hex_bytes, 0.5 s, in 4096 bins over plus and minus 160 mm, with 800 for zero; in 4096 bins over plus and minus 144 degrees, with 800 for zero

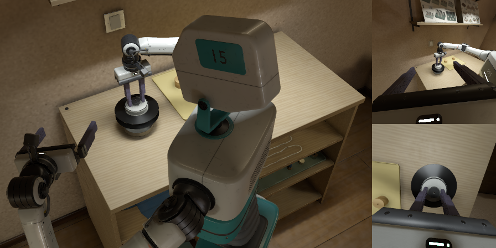R -201 1152 1275, -1 100 0, -89 -1 -46, 43. L -304 798 772, 7 30 95, 98 -18 -1, 128. Base. Camera 2114, 0 71 70, 100 1 0

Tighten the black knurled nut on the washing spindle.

7FB8027FF7FF8027E6CF4800800800800800800000800800800
